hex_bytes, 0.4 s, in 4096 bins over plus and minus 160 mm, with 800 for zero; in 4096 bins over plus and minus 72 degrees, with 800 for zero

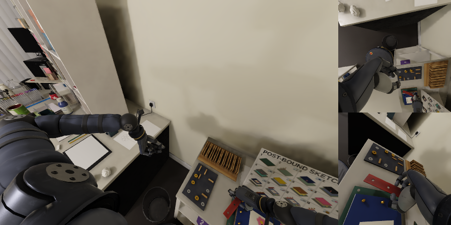R 355 741 156, 0 100 0, -59 0 81, 13, tips 17 27 107, 18 66 108, 6 45 62, -10 43 56, -22 42 51. L -42 505 324, 87 49 -10, 48 -87 -6, 17, tips 15 -31 125, 24 -62 126, 6 -63 125, -10 -40 66, -21 -39 60. Base. Camera 810, 0 64 77, 100 0 0

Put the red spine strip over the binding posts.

7986AA82680B7F864EFFF800800800800800800800800800800800800800800800800800800800800800D41800800800800800800800800800800800800800800800800800800
